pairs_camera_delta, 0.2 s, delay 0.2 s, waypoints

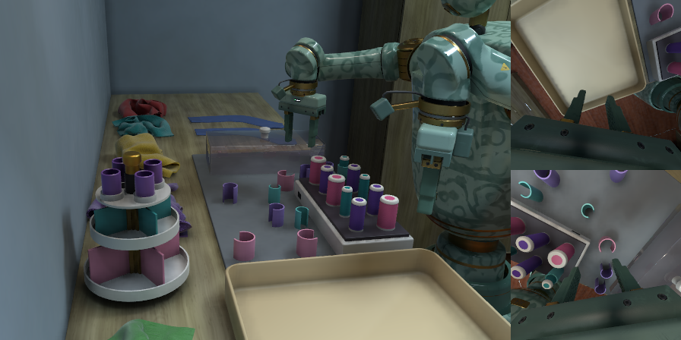R 114 -78 1322, -3 93 36, -81 -23 54, 58. L 256 44 770, -4 93 35, 41 -31 86, 37. Base. Camera 1331, 4 -93 -36

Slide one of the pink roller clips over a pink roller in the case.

R: position x=-31 y=+52 z=+34 rotation rx=+0.6 ry=-15.4 rz=-5.6 | L: position x=+0 y=-1 z=+0 rotation rx=+0.2 ry=-0.1 rz=-0.5 | base forward=+0 left=+0 turn_left=+0.0
